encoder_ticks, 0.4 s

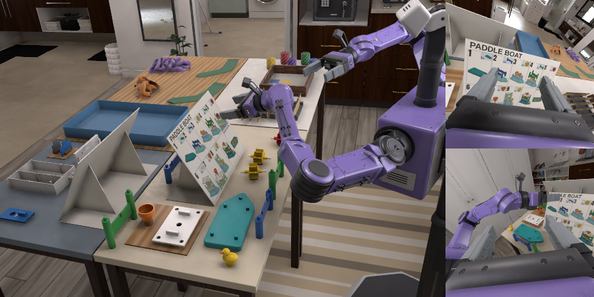R joints 139 39 81 123 93 14 40, 370 116 426, 29 94 -20, 94 -31 -12, 94. L joints 131 80 72 125 33 72 54, 574 328 337, 93 8 -35, 16 -96 22, 80. Torso joints 673. Base. Camera -341 1346 963, 60 -63 -50, -75 -66 -7
3627,2492,2964,3452,3110,2212,2507,94,3541,2954,2863,3467,2419,2862,2658,80,673,0,0,2048

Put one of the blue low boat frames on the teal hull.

3627,2493,2964,3452,3111,2212,2506,94,3496,2910,2807,3459,2489,3140,2904,80,673,0,0,2048
